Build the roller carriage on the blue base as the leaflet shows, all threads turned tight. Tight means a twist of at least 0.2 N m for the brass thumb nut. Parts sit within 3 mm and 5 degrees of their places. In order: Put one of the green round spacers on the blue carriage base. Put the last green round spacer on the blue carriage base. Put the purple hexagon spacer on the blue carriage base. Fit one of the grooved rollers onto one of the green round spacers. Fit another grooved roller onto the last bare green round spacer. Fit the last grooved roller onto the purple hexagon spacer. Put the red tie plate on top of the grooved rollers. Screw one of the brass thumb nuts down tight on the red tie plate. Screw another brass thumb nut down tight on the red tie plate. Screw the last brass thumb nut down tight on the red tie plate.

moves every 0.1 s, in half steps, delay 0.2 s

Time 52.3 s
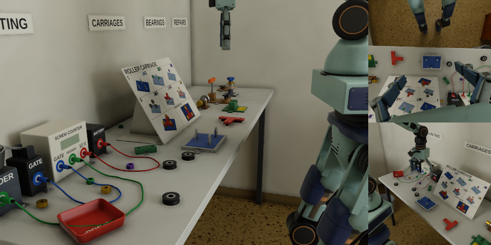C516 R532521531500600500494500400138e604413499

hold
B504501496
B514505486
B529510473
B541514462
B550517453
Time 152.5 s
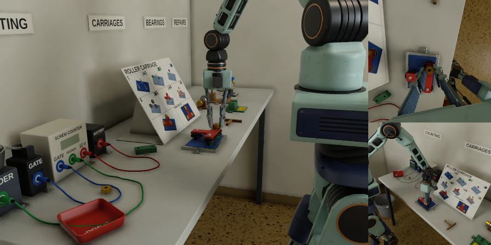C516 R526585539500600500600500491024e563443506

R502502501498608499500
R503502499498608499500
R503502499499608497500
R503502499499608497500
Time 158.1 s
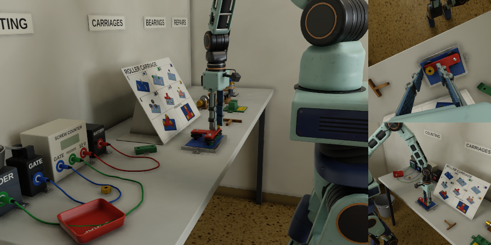C516 R525585539500600500461500408044e544442496

R498500499500392500500
R500500500500392500500
R500500500499392502500
R500500500499392502500
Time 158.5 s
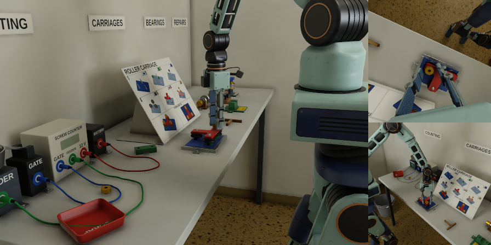C516 R525585539500600500541500409043e552442500

R500500500500394500500
R498500499500392500500e531506515
R498500499499392502500
R500500500499398502470
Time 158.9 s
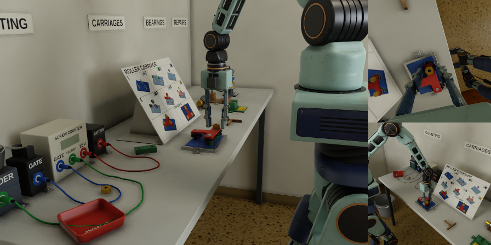C516 R526585539500600500594500467044e560443505

R502500501502434501500
R500500500502470501500
hold
hold
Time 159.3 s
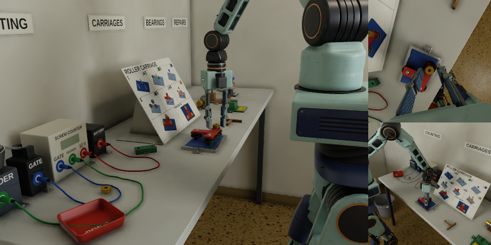C516 R526585540500600500594500535037e566444508

hold
hold
R500500500498516499500
R500500500498536499500
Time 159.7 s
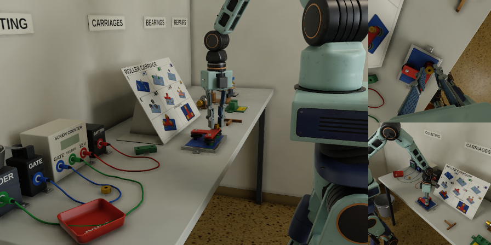C516 R526585540500600500592500538024e567444508

R500500500500564500500
R500500500500590500500
R500500500500602500500
R502500501501602498500
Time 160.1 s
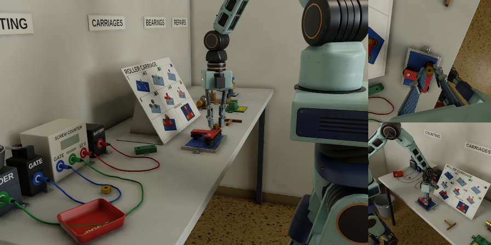C516 R525585539500600500599500512024e564444507

R502500501499604497500
R503500499498602499500
R503500499499602497500
R503502499499602497500
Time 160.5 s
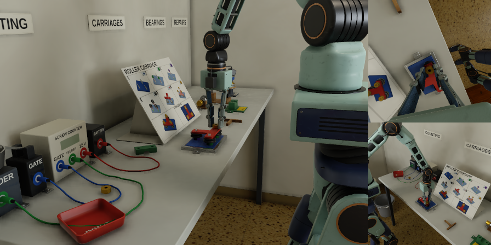C516 R525585539500600500579500439024e557442503

R503502499501602498500
R503502499501604498500
R504502500499604497500
R504502500499602497500
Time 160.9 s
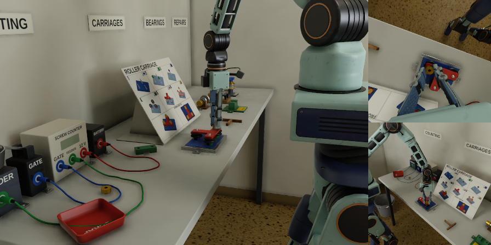C516 R525585539499600500515500401024e550441499

R504502500501602498500
R504502500501604498500
R504502500501604498500
R504502500501602498500
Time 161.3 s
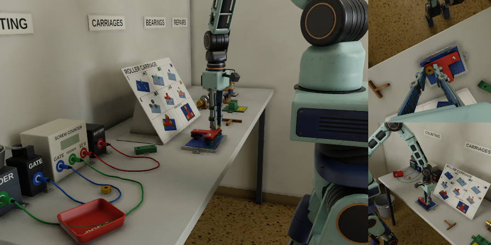C516 R525585539500600500441500420024e542442495

R505502498501602498500
R505502498501604498500
R505500498501604498500
R505500498501602498500
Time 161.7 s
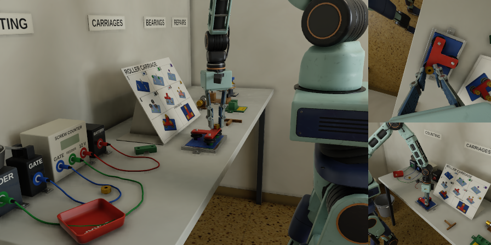C516 R524585539500600500401500485024e535443491

R507500499501602498500
R507500499501602498500
R505500498501602498500
R505500498501602498500
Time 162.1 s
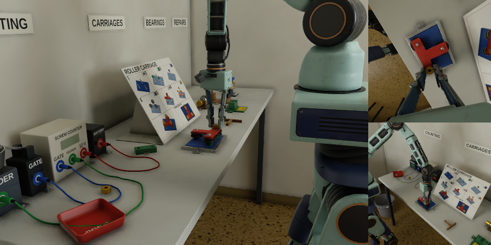C516 R524585539499600500419500559024e527446486

R505500498501604498500
R504500500501604498500
R504500500501602498500e459528472
R504500500503604497500
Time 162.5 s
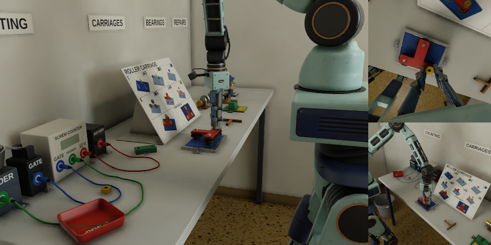C516 R524585539499600500484500599024e520450482

R505500498503604497500
R507500499501600498500
R506500500501582498500
R504500500501564498500
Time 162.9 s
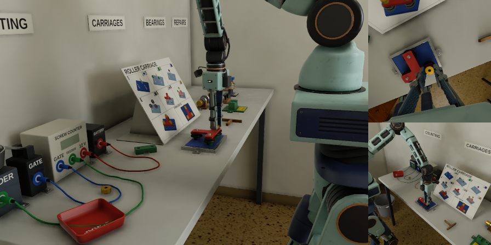C516 R524585539499600500558501582024e513455477

R504500500501544498500
R504500500501530498500
R506500500501518498500
hold
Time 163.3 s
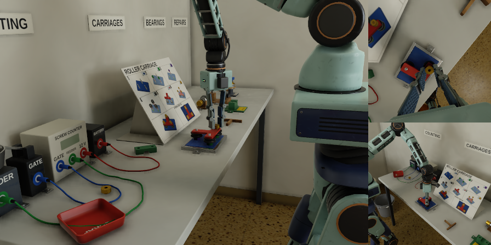C516 R524585539499600500589501545025e510458474

hold
R506500502501500498515
hold
hold
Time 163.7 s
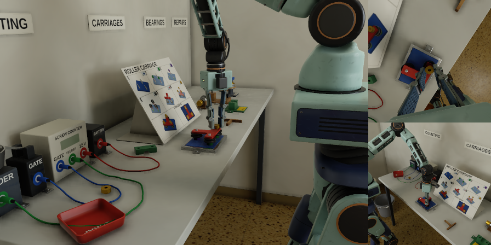C516 R524585538499600500592501538025e509459474

R501502498
R499500497
R499490497
R500476500
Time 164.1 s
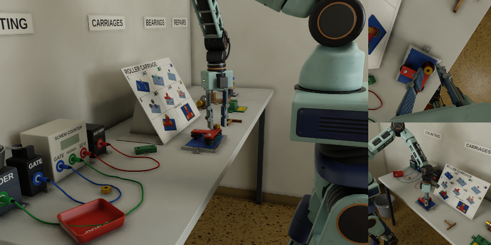C516 R525585539500600500593500538040e509459474

R500458500
R500446500
R500452500
R500468500
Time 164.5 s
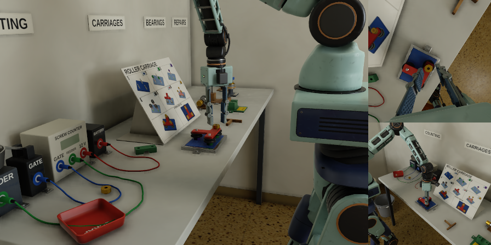C516 R525580539500600500592500538040e510456472

R500486500
hold
R500500500
hold
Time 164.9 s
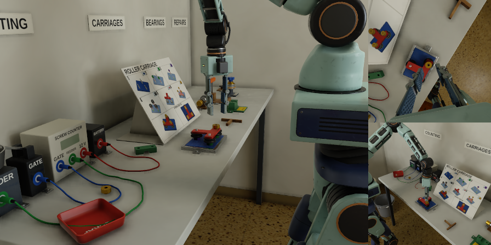C516 R525573539500600500592500538040e512452469

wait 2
B504500500
B517500500
B532500500
B543500500
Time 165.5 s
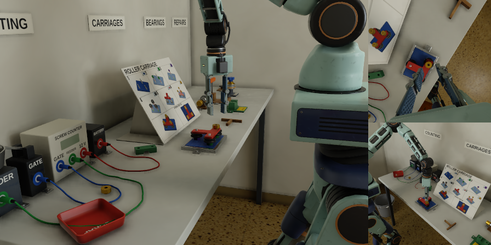C516 R524572539500600500592500538040e511452469

B544500499
B535500499
B519500500
hold
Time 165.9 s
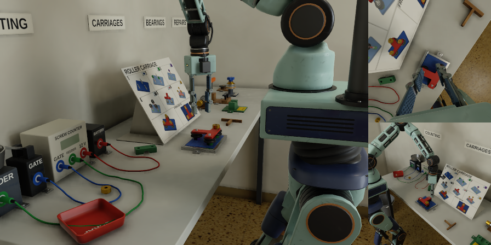C516 R509573545500600500592500538040e496452475

hold
hold
hold
hold
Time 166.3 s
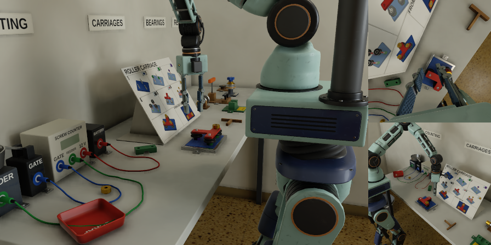C516 R505573546500600500592500538040e491452476

hold
R500500500500454500500
R500500500498408499500
R500500500498392499500
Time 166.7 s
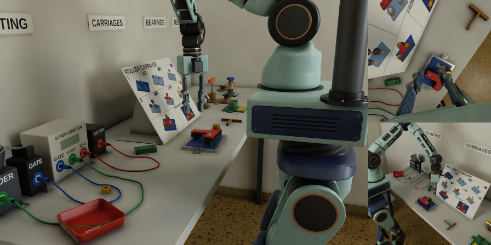C516 R505573546500600500592500538040e491452476

R496500498498398499496
R489498491498434499500
R475494483500472500500
R456490471500482500500
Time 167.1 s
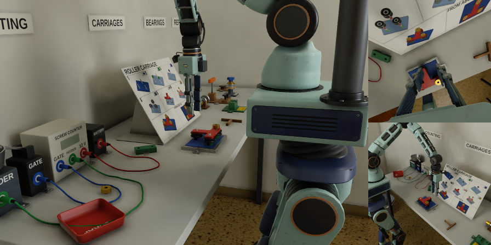C516 R504573546500600500544500590038e498446480

R444486462500476500500
R438486457502468501500
R437488454502464501500
R435486454500464500500
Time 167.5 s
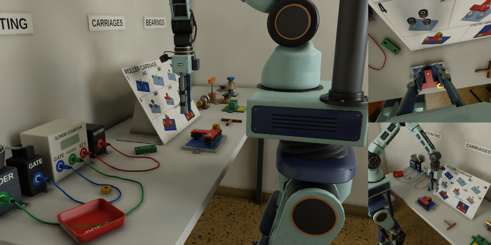C516 R496571540500600500524500597036e498443474

R434486455500464500500
R431486457500464500500
R432488461500464500500
R429488468500462500500
